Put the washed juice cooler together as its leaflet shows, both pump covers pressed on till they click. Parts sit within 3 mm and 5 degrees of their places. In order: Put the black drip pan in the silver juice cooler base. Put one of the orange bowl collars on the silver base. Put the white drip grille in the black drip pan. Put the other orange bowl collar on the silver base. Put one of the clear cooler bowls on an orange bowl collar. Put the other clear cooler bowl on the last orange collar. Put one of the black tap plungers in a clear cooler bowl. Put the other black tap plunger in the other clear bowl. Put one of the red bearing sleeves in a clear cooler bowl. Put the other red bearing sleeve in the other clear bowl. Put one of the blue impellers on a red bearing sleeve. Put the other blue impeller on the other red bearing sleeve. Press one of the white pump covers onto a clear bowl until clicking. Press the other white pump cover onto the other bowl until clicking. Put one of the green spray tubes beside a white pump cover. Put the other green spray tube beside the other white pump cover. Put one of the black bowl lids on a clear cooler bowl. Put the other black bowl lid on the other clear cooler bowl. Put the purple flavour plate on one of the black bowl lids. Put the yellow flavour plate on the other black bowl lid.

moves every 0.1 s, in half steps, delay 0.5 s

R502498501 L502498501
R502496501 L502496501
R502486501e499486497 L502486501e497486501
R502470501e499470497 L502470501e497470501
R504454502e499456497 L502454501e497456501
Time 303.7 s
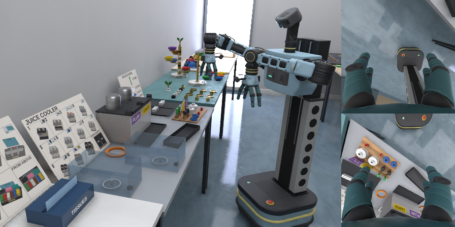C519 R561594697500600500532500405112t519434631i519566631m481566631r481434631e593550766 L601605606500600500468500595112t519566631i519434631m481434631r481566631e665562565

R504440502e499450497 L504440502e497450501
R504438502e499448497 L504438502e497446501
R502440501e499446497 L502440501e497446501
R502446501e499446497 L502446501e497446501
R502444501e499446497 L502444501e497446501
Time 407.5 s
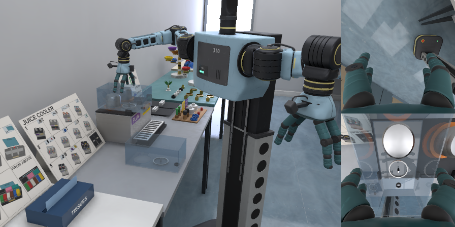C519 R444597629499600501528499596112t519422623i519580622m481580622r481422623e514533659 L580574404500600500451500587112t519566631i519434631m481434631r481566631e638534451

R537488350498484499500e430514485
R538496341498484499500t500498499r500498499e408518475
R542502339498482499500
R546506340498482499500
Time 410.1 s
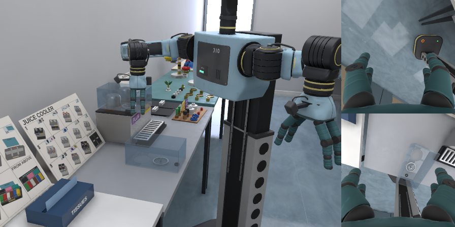C519 R471592534500600500493500600112t519420622i519580623m481580622r481420622e456547609 L580574404500600500451500587112t519566631i519434631m481434631r481566631e638534451

B495496486
B489492473
B483488460
B479485449
B475483439
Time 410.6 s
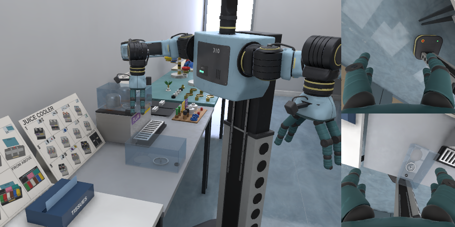C519 R470592535500600500493500600112t519420622i519580623m481580622r481420622e457547609 L580574404500600500451500587112t519566631i519434631m481434631r481566631e638534451

B472481432
B470480427
B470480425
B470480425
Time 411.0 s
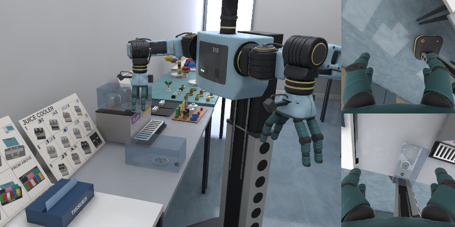C519 R472592550500600500503500600112t519420622i519580623m481580622r481420622e464547623 L569574409500600500459500591112t519566631i519434631m481434631r481566631e633534451

B471480429
B473481435
B477484443
B481487453
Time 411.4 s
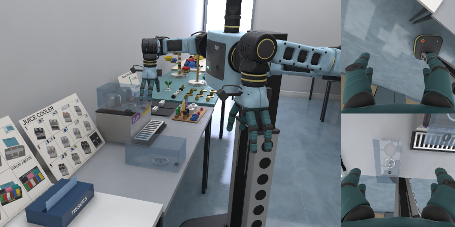C519 R482592582500600500523500597112t519420622i519580623m481580622r481420622e487547654 L547574425500600500479500598112t519566631i519434631m481434631r481566631e619534452

B486490465
B492494478
hold
hold
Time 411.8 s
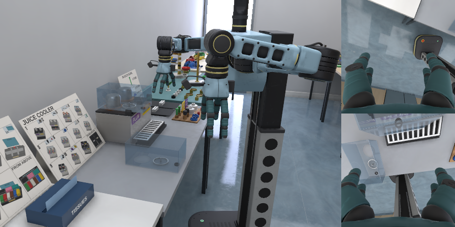C519 R498592612500600500543500590112t519420622i519580623m481580622r481420622e519547681 L530574445500600500500500600112t519566631i519434631m481434631r481566631e605534457

hold
hold
hold
R504500502t500499499i500502499m500501499r500499499
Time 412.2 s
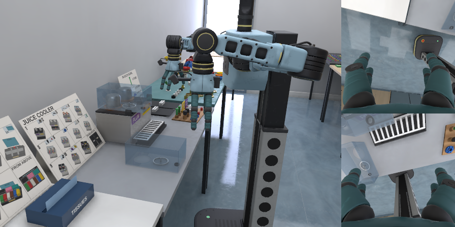C519 R507592624500600500551500586112t519420622i519580623m481580622r481420622e537547693 L523574454500600500509500600112t519566631i519434631m481434631r481566631e598534460

R497508488500498500500t500495497i500505497m500505497r500495497
R491520467500496500500i500505497
R480538438500494500500
R473554410500490500500
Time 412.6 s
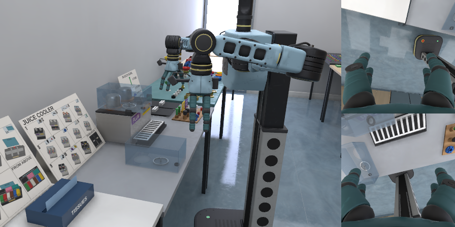C519 R506592623500600500551500586112t519420622i519580623m481580622r481420622e537547693 L523574453500600500509500600112t519566631i519434631m481434631r481566631e598534460

R467566390499488502500
R465574376499486502500
R463578370499486502500
R464578369497484503500
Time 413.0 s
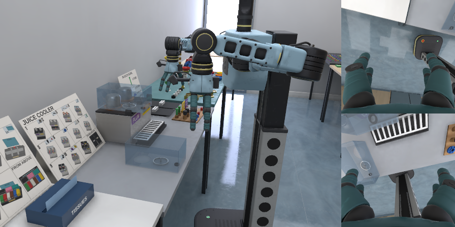C519 R505595620500600500550500587112t519416620i519584620m481584620r481416620e535548691 L523574454500600500509500600112t519566631i519434631m481434631r481566631e598534460

R461578370497484503500
R463578370497486503500
R462574377498486504500
R467568386497488505500
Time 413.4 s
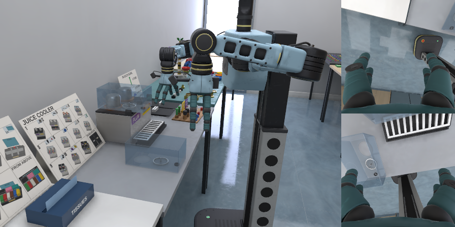C519 R499606601501600501543498590112t519415620i519585620m481585620r481415620e524553676 L523574454500600500509500600112t519566631i519434631m481434631r481566631e598534460

R474552409497490505500
R483538437496492505500
R491520467
R497508488
